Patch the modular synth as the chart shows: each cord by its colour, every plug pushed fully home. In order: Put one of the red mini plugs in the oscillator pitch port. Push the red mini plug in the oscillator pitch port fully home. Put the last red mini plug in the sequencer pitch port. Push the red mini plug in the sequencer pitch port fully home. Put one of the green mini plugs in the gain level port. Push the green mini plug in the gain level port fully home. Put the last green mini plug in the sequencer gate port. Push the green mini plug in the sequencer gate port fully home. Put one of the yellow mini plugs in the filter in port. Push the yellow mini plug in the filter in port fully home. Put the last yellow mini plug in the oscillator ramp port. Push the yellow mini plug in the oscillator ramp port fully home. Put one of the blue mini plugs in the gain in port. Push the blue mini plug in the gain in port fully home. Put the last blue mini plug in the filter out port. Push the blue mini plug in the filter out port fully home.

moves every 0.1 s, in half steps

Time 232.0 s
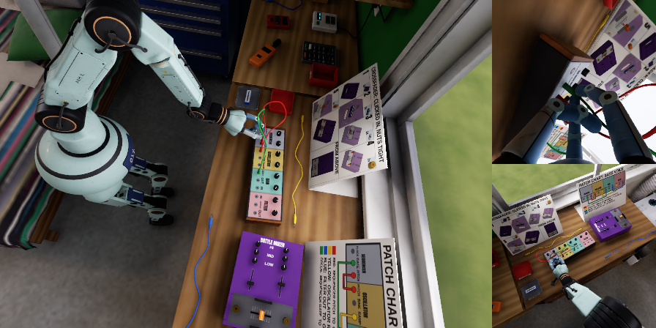C565 R527698376587547490547412494018t500528601i509507647m490507647e436589377

Ri494493494m509491492
Rt500500501i501499496m505495494
Ri507504499m502499496
Ri509505499m499500497
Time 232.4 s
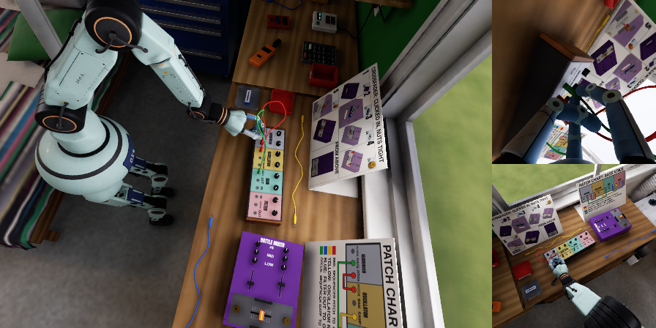C565 R527699376587548490547412494019t500528602i510507645m490507645e437590377

Ri510506501m497500499
Rt500500499i503503502m495499501
Ri497500502m494497504
Ri495498501m497494503
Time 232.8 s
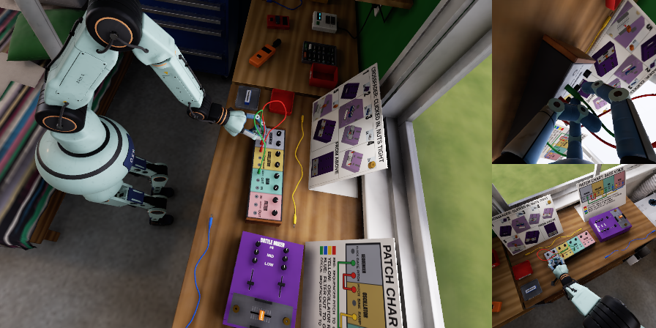C565 R527700376587548490548412494028t500528602i519512646m487510645e437590377

Ri496498500m499492502
Rm500494502
Rt500500501m502499502
Ri499499500m502505501
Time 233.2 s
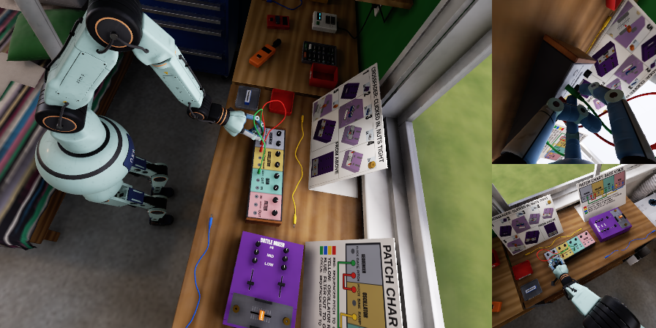C565 R526700376587548490548412494023t500528601i514510646m487503648e437590377

Rt500500501m502510498
Rm499515498
Rm497515498
Rm495511497
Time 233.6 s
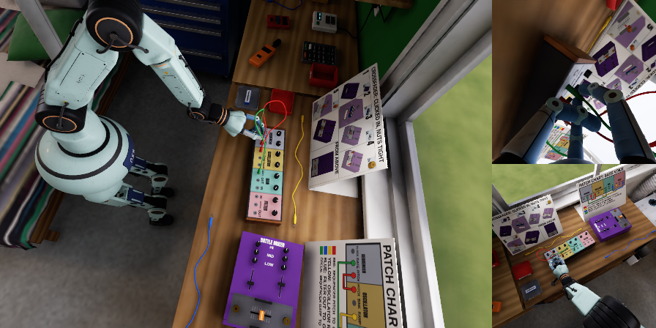C565 R526700376587548490548413494026t500528602i513509647m488515646e437590377

Rm497500500
Ri501500500m497494501
Rm498493502
hold
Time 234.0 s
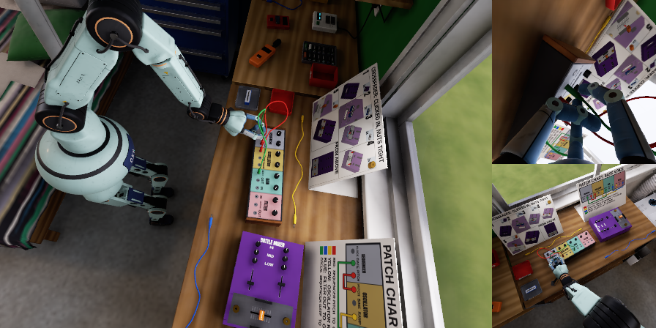C565 R527699376587548490548412494026t500528602i514509647m487513646e437590377

Rm499495501
Rm497493501
Rm496492502
Rm495493502
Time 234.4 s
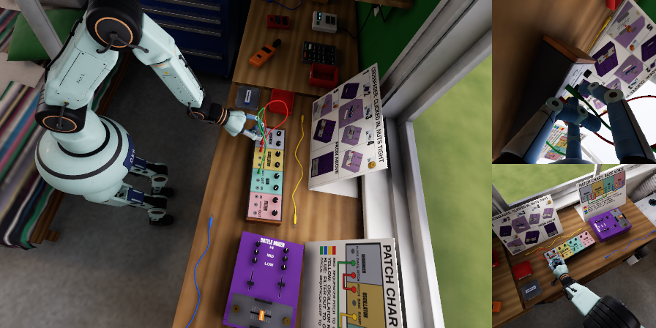C565 R526700376587548490548412494024t500528602i514509647m485506646e437590377

Rm495497502
R496500499m495502501
R477498502m496506500
R456494505503502502500m497510499
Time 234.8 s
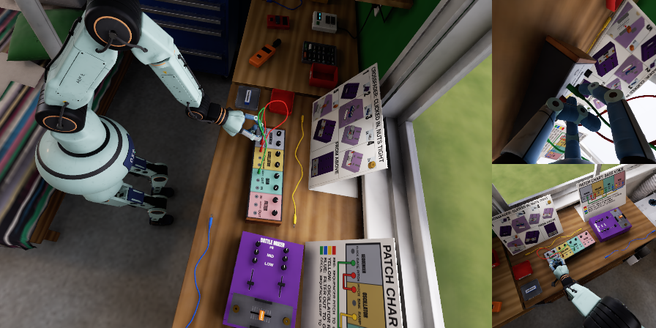C565 R524700376587549490548413494026t500528602i514509647m482506648e436589377

R442486505514506507500m501506499
R437480504527510513500m502500499
R440474501542518520500m503497500
R442468498555526526500m502497500
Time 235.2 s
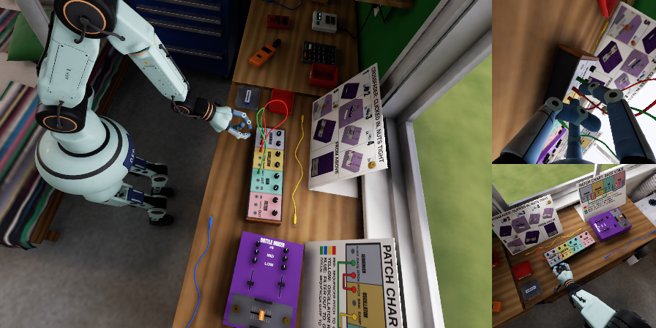C565 R511696377581558493554421473027t500528602i514509647m484510646e424580376

R445462493558532528500
R447456489556538532500
R449454490550540533500
R451452491546542532500
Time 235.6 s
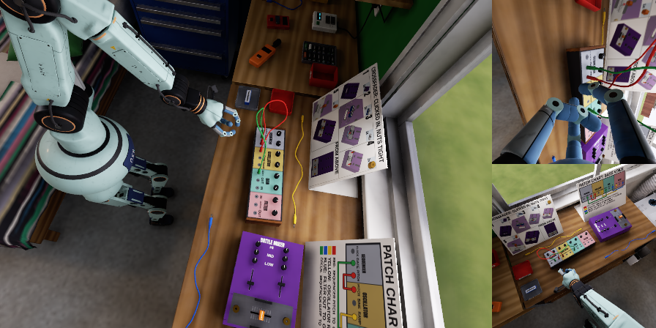C565 R499687376566575502555453431026t500528602i514509647m485509647e405570371

R450452489540546534500
R448450488536550536500
R463464490523536527500
hold
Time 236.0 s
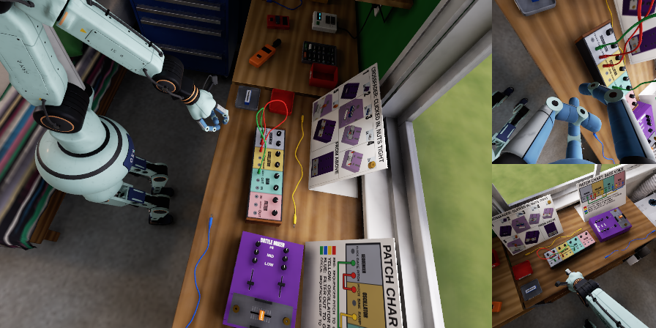C565 R488678374549587504536484408026t500528602i514509647m485509647e392566370

R500498500
hold
hold
R500500500500502500500 B502497493
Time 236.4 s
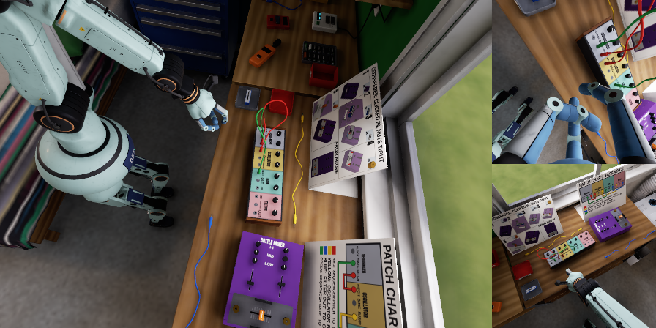C565 R488678374548588504536485408026t500528602i514509647m485509647e392566370

B506489480
B511481465
B515474452
B517470445
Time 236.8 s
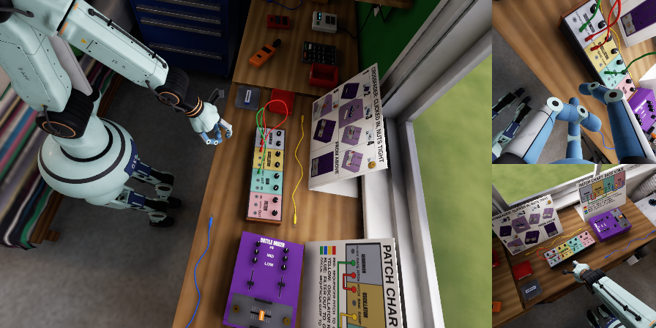C565 R493678357548588499526485405026t500528602i514509647m485509647e397566362

B516470444
B515472449
B512478459
B508486472
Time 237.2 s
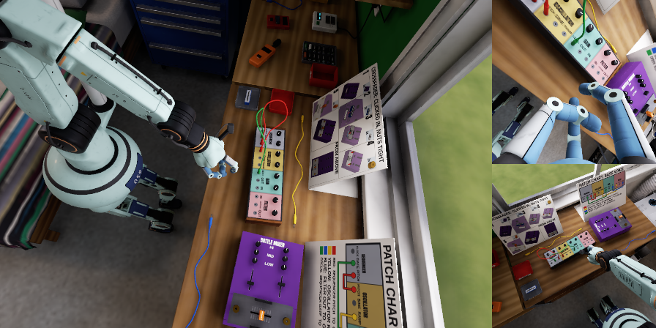C565 R497678330547588493512485402026t500528602i514509647m485509647e403566347

B503495489
hold
R498498503
hold
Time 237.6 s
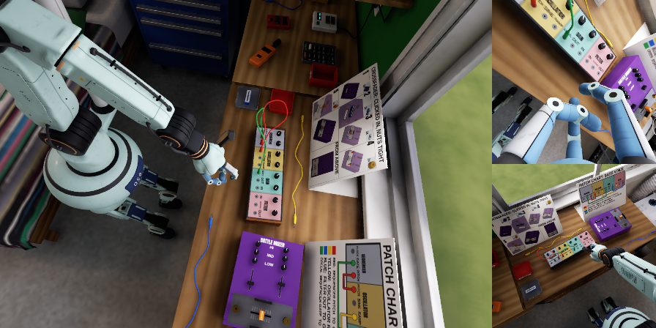C565 R497678325547588491509485402026t500528602i514509647m485509647e403566346

hold
hold
hold
hold
hold
